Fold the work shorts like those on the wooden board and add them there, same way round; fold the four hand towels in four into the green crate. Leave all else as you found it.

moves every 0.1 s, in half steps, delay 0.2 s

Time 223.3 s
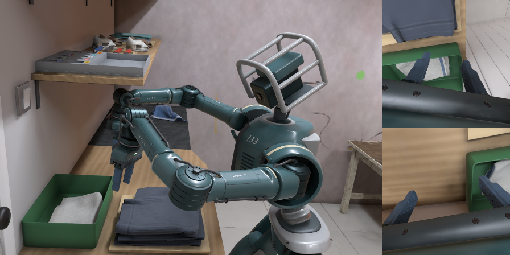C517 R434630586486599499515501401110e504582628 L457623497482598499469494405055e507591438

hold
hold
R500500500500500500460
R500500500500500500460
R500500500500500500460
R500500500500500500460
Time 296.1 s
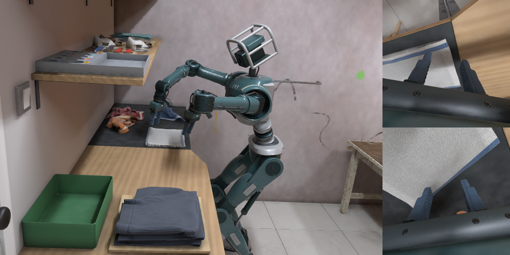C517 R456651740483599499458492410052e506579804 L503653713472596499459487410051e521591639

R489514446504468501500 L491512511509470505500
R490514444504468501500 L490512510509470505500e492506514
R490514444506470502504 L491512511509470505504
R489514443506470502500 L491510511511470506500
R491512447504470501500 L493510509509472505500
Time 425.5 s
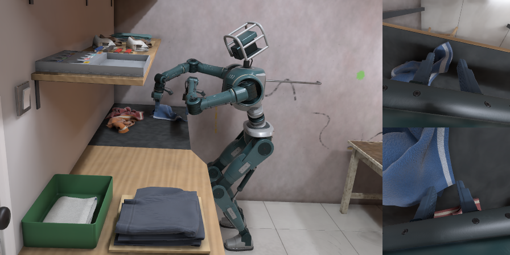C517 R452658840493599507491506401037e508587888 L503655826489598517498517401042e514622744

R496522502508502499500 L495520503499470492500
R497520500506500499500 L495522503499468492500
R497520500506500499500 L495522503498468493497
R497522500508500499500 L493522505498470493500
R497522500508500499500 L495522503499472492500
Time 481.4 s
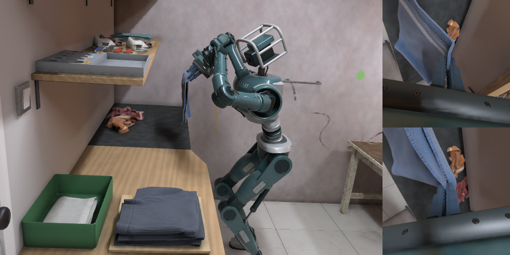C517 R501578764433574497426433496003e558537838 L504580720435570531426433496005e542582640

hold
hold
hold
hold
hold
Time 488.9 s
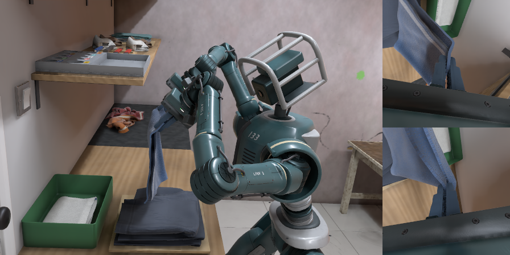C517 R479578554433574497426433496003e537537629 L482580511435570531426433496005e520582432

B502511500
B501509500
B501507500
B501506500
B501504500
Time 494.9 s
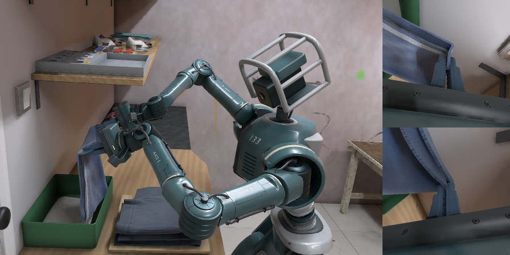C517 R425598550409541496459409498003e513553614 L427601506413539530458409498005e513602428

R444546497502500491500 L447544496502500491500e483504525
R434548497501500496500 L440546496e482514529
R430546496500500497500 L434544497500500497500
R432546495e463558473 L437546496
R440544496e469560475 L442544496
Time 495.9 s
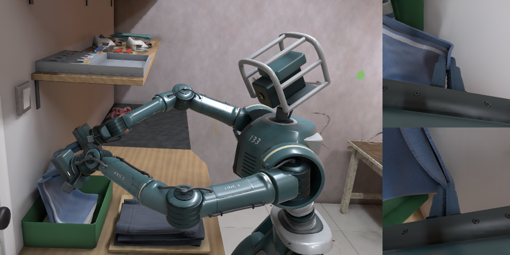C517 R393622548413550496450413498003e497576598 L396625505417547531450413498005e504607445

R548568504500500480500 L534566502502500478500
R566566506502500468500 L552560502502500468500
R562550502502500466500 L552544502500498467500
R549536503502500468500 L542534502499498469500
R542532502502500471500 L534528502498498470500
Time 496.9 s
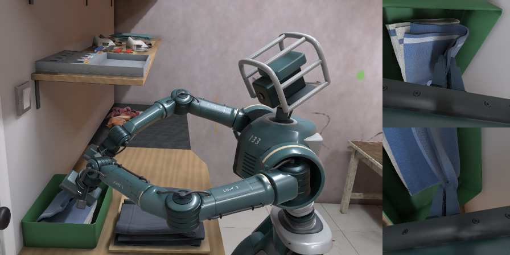C517 R413647549442582497418442496003e496581601 L412648506444578527418443496005e504611447

R517512501500500484500 L516510500498498483500
hold
hold
hold
hold
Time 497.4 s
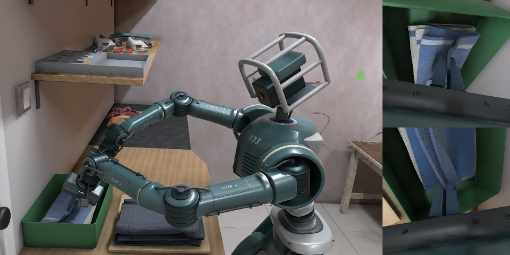C517 R417650549455589497411455496003e496584600 L416651505455586525411455496005e503610450

hold
L499502502
hold
L500502500
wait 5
R487486500501500511500 L486480499501502511500e502490491
R476470499499500524500 L472460501502502524500e504486485
R474464497498500529500 L466450498502502530500
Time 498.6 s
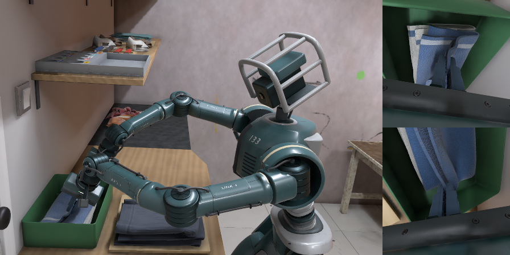C517 R417650549454589497411454496003e496584600 L416651506455586525411455496005e503610450

R472464496498500529500e506476502 L466452498502502530500
R468466495498500532500e504478495 L463456499504504531500
R465464496498500532500 L458458498503504532500
R464466497498500532500 L457460497501504531500
R463466499498500532500 L456462498501502531500
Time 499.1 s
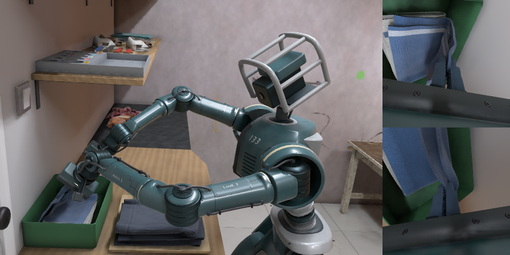C517 R410641548433574497426433497003e497578601 L407639506436571529425434497005e504607447

R457472497498500532500 L450474499500502533500
R454478497498500529500 L448490498499502530500
R468492498 L466510498499500517500
R488502499 L488522499
R498506499501500498500 L500528500501500498500
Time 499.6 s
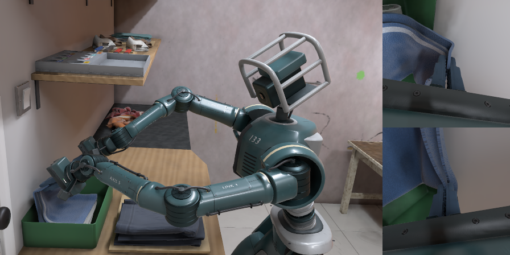C517 R399633548415553496447415498003e496579599 L394631505419550531446416498005e503609450

R502510501501500493500 L504532498501500493500
R520524503501500483500e500508510 L522538502501500483500
R540536504502500471500e501510518 L540542504501498473500
R546538503502500468500e502504514 L542536502499498469500
R542532502501500470500 L536528500499498469500
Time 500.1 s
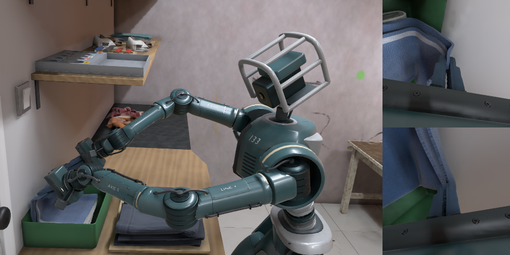C517 R399636548418557496443418498003e496581599 L394639505421554531443418497005e503612451

R539528502502500471500 L532524502498498470500
R536526503502500471500 L530522503498496470500
R532526502501500473500 L529520502498496470500
R526522503503500474500 L527516501498498473500
R526520503503500474500 L526516500497498475500
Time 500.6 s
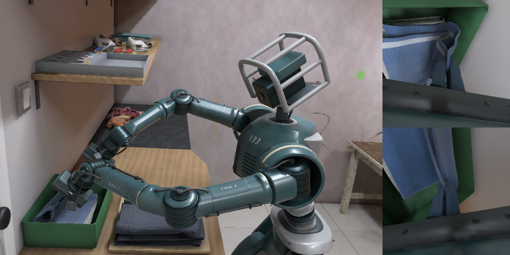C517 R410645548437577497423437496003e496582601 L404647506438574528423437497005e503611452

R524518501501500476500 L524514501497498475500
R514514501500500484500 L516508500
R506504499 L504502501499498494500
R501500498501500498500 L501502498
hold
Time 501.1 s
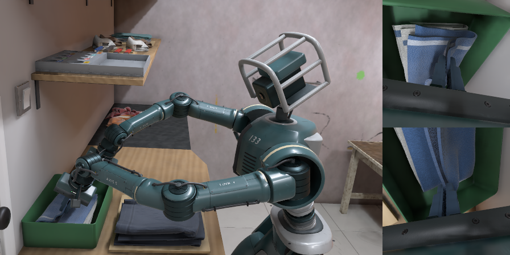C517 R416650549454589497411454496003e495585600 L410651506455585526411454496005e501609456

hold
hold
R509510502501500488500 L504508501497500488500
R516520502502500478500 L510516500494498478500
R517526501501500476500 L514518501493496474500
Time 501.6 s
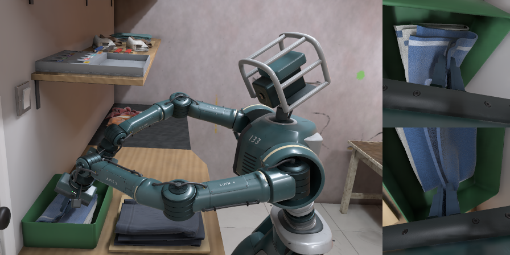C517 R417650549455590498411455496003e495585600 L411652506456586525411455496005e501609456

R517522501500500477510 L513516500493496477510
R512512501501500486507 L509508502495498486505
R504504501 L504502501498500493496
hold
hold
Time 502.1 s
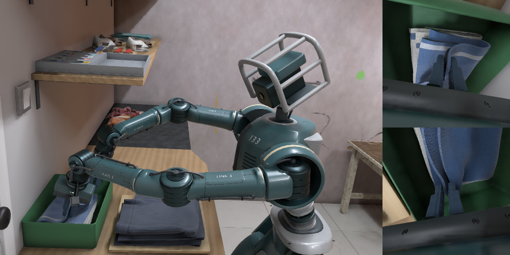C517 R421655549472596498404472495010e494589596 L413655506472594520404472496008e499606467

hold
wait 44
R500500500498500499509 L500500500500500500510
hold
hold
hold
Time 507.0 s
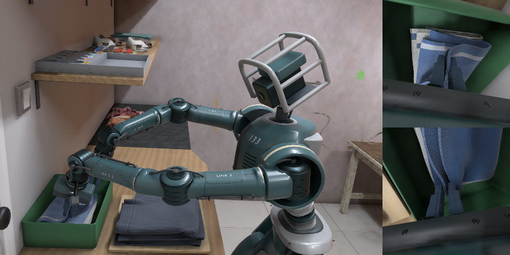C517 R421655549472596498404472495010e494589596 L414655506473594519404473496012e499606469

R500498500
R504492501502500497500 L510492500500498497500
R510484500502500494500 L519484502498498496500
R514478501501500493500 L521478499498500493500
R514476501499500494500 L522478502498500493503
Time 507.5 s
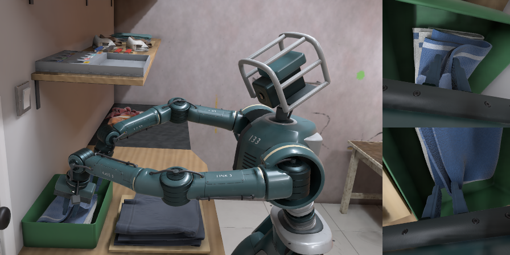C517 R421654549474597499404474495019e494589595 L415654506474595519404474495018e499606468

R509472502501500496500 L519470502e502482478
R503464500501500498503 L519462502
R501456498 L518458499
R500456500500500500506 L517456501501500498506
R502450501 L519450502504500498500
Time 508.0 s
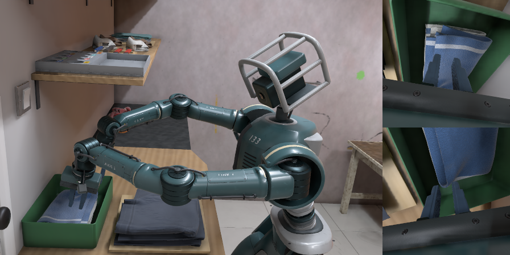C517 R424646549477597499403477495022e495585596 L420646506477596517403477495021e499602462

R504444501500500497505 L520444503507502498506
R506440499 L523440500507502498500
R506444499500500497500 L520444500507502498500
R503466500 L512466501
R500490500 L504490501
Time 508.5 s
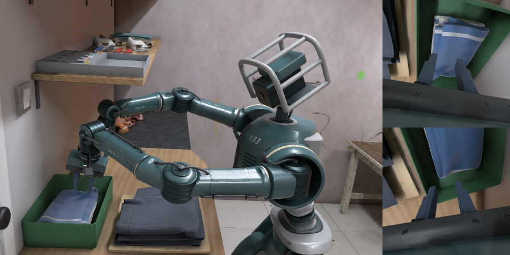C517 R425631549479598498402479495033e496579596 L426631506478595522402479495033e500597456

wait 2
L500500500
hold
R497516500501500498493
R493544502
R490564503500500497487
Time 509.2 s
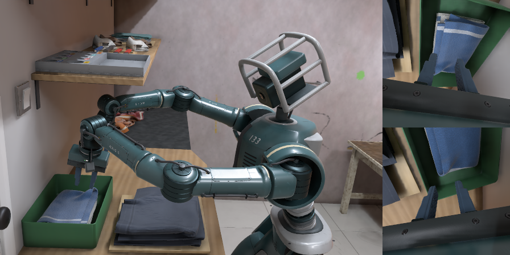C517 R425628549479598499402479495033e496577595 L427628506479595523402479496033e501595455

R490570503
R489570501501500498492
R489570501500500497500
R492560504500500497500
R497542508
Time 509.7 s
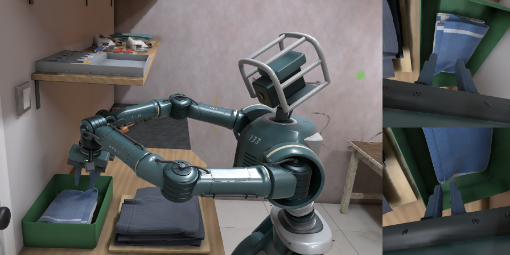C517 R422644550481598499402481495010e494585593 L427628506479595523402479496033e501595455

R500528510
R501524511
R501526511
R500526510
R501510508
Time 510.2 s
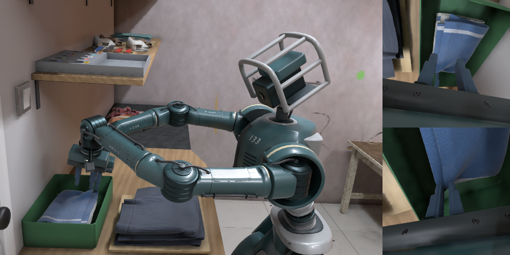C517 R422656552483598499402483495010e494592593 L427628506479595523402479496033e501595455

R499478504
R501448498500500500508
R508432493500500503500e503454505
R510426490500500503512
R509424492500500503500
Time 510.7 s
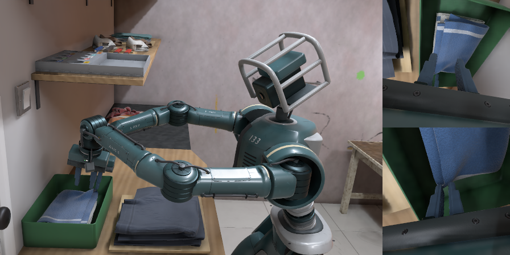C517 R422653553483598499402483495014e494591594 L427628506479595523402479496033e501595455

R509424492500500503508
R511424493
R509440492499500502500
R504472495
hold
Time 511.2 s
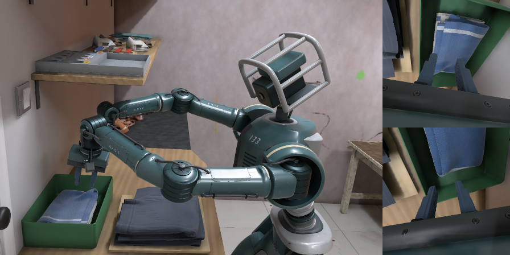C517 R424633551480598499402480495034e496578596 L427628506479595523402479496033e501595455

hold
hold
hold
B500497500
B500494500
B500491500
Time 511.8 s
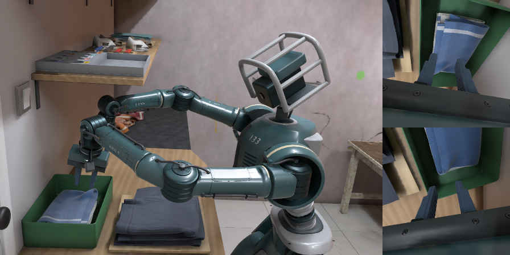C517 R425629550479598499402479495034e497577596 L427628506479595523402479496033e501595455

R500500500 B500489500
B500486500
B499483500
B499481501
B500479501
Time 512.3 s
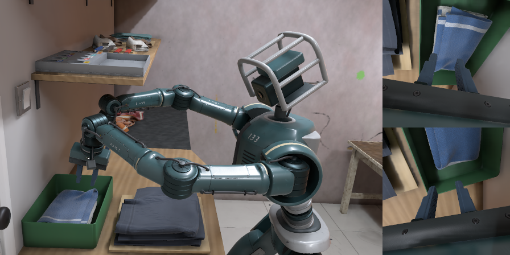C517 R425629555479598499402479495034e496577601 L427628511479595523402479496033e500595460

B500476500
B500473500
B499471500
B499470501
B500468501
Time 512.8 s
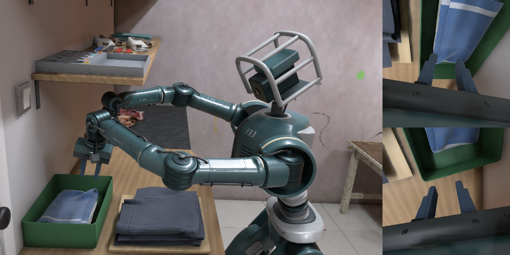C517 R424629568479598499402479495034e496577613 L426628524479595523402479495033e500595473

B500466501
B500465500
B499464500
B499463500
B499462501
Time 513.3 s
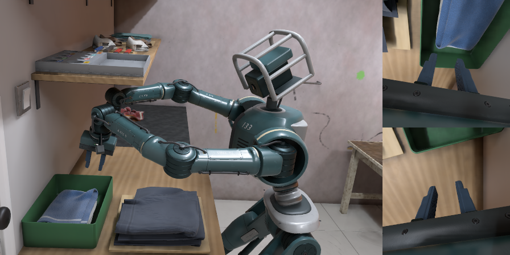C517 R424629585479598499402479495034e495577631 L426628541478595523402479495033e500595490

B500461501
B500461501
B499461500
B499461500
B499461501
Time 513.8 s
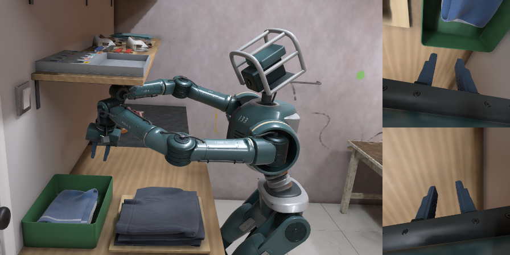C517 R423629606479598499402479495034e494577652 L425628562478595523402479495033e499595511

B500461501
B500462501
B500463500
B499464500
B499465500
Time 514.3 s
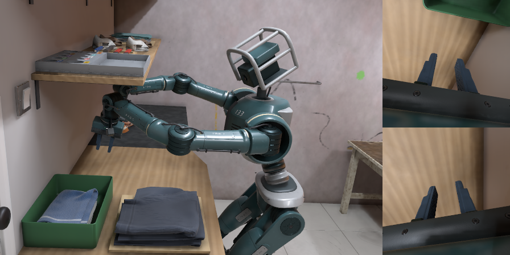C517 R422629627479598499402479494034e493577673 L424628583478595523402479495033e499595532

B499466501
B500468501
B500470501
B500472500
B499474500
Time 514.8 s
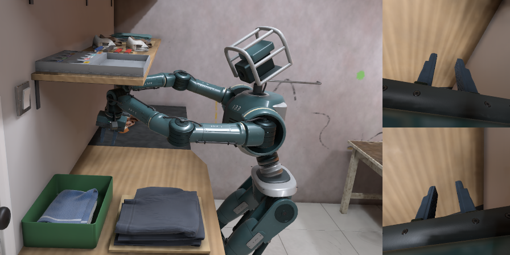C517 R421629645479598498402479494034e492577692 L424628601478595523402479495033e498595551

B499477500
B500479500
B500481500
B500484501
B500487501
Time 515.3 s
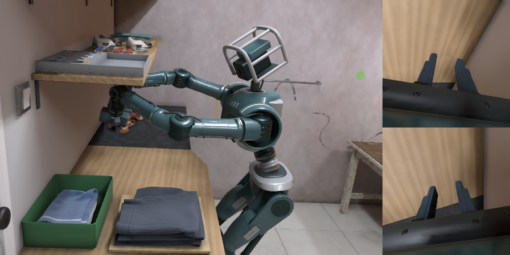C517 R421629659479598499402479494034e492577705 L423628615478595523402479495033e497595565

B500490500
B500492500
B500495500
hold
B500499500
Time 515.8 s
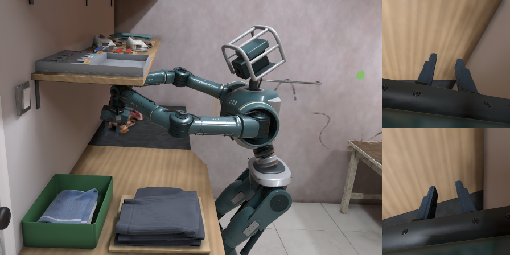C517 R420629666479598498402479494034e491577712 L423628622478595523402479494033e497595571

hold
B500498500
B500497500
B499495500
B499495500
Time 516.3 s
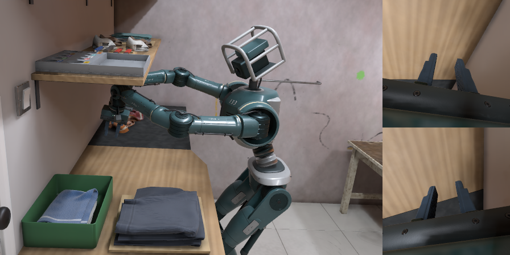C517 R420629666479598499402479494034e491577713 L423628622478595523402479494033e497595572

B500494500
B500494500
B500493500
B500492500
B500491500
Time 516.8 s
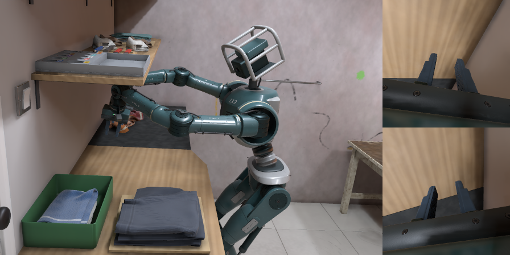C517 R420629669479598499402479494034e491577716 L423628625478595523402479494033e497595575

B500491500
B500491500
B500490500
B500490500
B500489501
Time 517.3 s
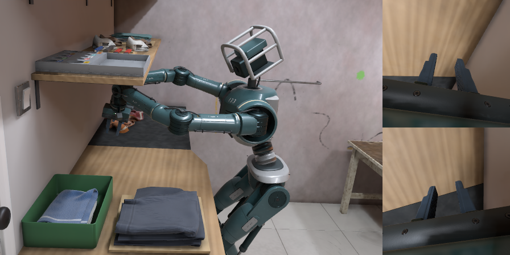C517 R420629674479598499402479494034e491577720 L423628630478595523402479494033e497595580

B500489501
B500489500
B500490500
B499490500
B499490500
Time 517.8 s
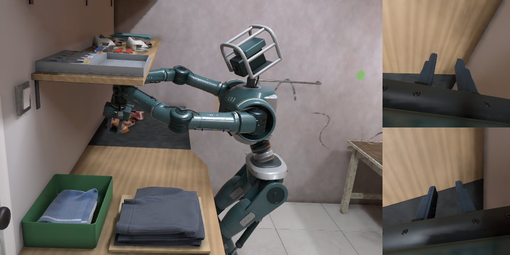C517 R420629680479598498402479494034e491577726 L422628636478595523402479494033e497595586

B500489500
B500490500
B500491500
B500491500
B500491500
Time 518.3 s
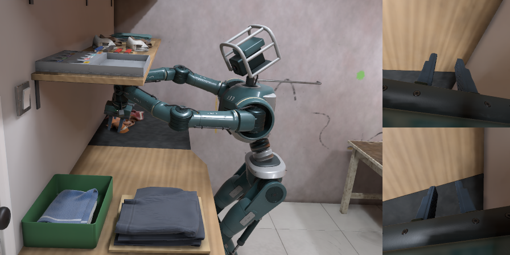C517 R419629685479598498402479494034e490577732 L422628641478595523402479494033e497595591

B500492500
B500493500
B500494500
B500494500
B500495500
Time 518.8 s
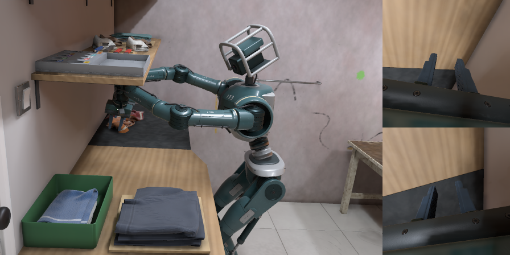C517 R419629690479598498402479494034e490577736 L422628646478595523402479494033e496595596

B500496501
B500497501
hold
B500499499
hold
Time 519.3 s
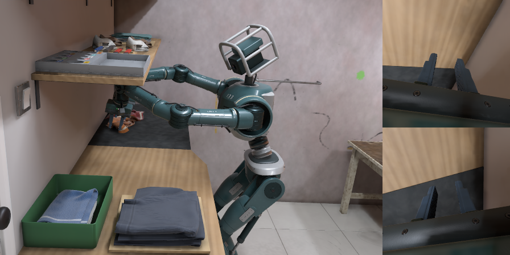C517 R419629692479598498402479494034e490577739 L422628648478595523402479494033e496595598

hold
hold
hold
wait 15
B498497500
B494491499
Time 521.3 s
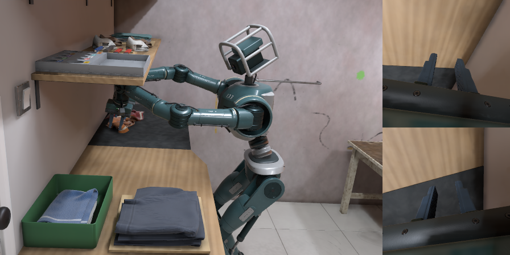C517 R419629692479598498402479494034e490577739 L422628649478595523402479494033e496595598

B489483499
B484476498
B481471498
B479469498
B478468498
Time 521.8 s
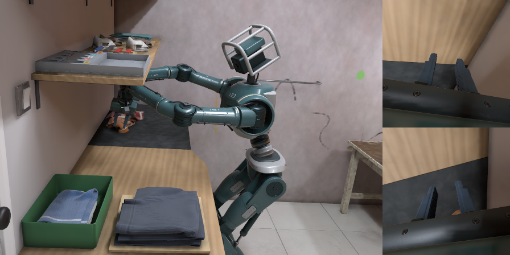C517 R424629702479598499402479494034e494577746 L426628658478595523402479495033e500595606

B479469497
B482472498
B485478498
B489484499
B495492499
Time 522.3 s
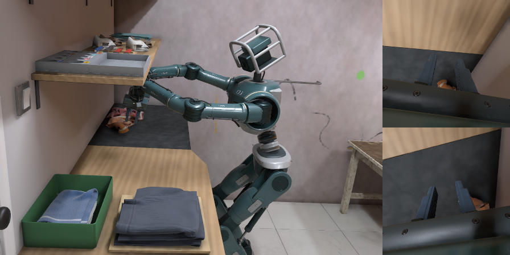C517 R434629720479598499402479495034e505577764 L437628676478595523402479495033e509595624

B499497500
B501495499
B501489498
B500483496
B500478495
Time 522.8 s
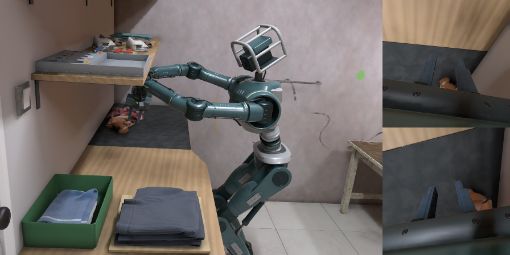C517 R436629725479598499402479495034e508577770 L438628681479595523402479496033e512595629

B501474494
B501470494
B501467493
B501465492
B501465492
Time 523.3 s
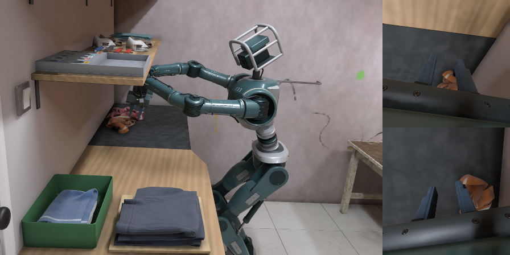C517 R436629742479598499402479497034e508577784 L437628698479595524402479498033e509595643

B501465493
B501466493
B501467493
B500470493
B500474494
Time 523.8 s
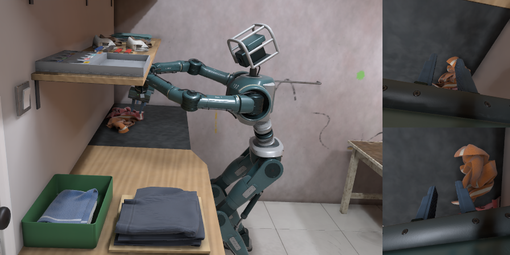C517 R435629766479598500402479500034e509577806 L435628722480595524402479501033e506595665

B501479495
B501484497
B500489498
hold
B501497498
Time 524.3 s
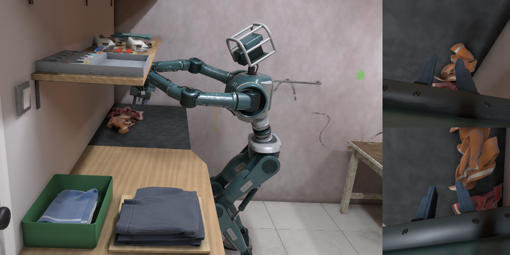C517 R436629781479598500402479502034e510577821 L435628737480595524402479502033e505595680

B504493495
B507486491
B510480487
B513475484
B515471482
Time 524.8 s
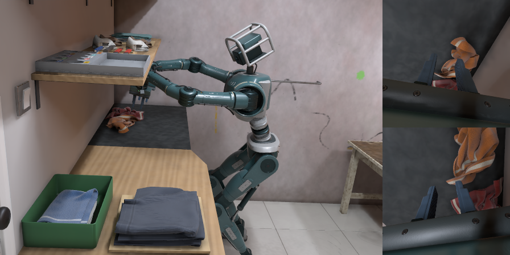C517 R435629789479598501402479504034e510577826 L433628745481595525402479504033e502595686

B516467480
B516465478
B517465477
B517466478
B516468480
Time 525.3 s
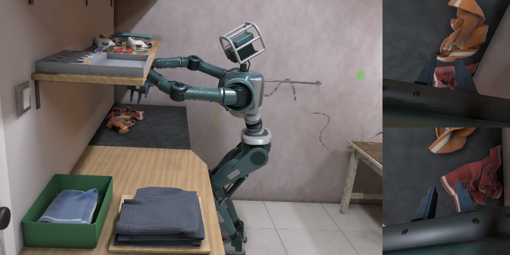C517 R430629819479598502403479511034e508577849 L425628775483595526403479512033e491595709

B514471481
B512474484
B510479487
B507485491
B504492494
